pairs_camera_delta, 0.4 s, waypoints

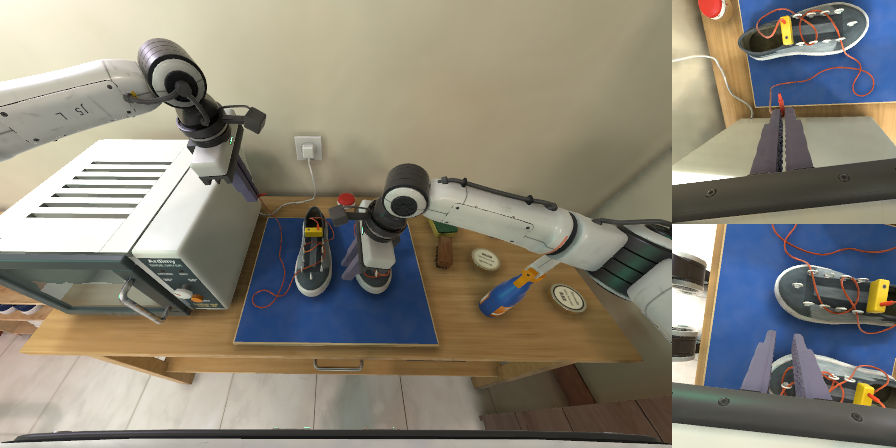R 27 102 534, -28 58 77, -2 -80 60, 22. L -189 -67 523, 6 47 88, 3 88 -47, 5. Base. Head 0 49. Camera 609, 0 -66 -75

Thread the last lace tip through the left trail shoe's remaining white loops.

R: position x=-1 y=+0 z=+0 rotation rx=-0.5 ry=+0.0 rz=+0.0 | L: position x=-3 y=+88 z=+49 rotation rx=-1.7 ry=-0.3 rz=-0.8 grip=-5 | base forward=+0 left=+0 turn_left=+0.0 | head pan=-0.1 tilt=-0.1
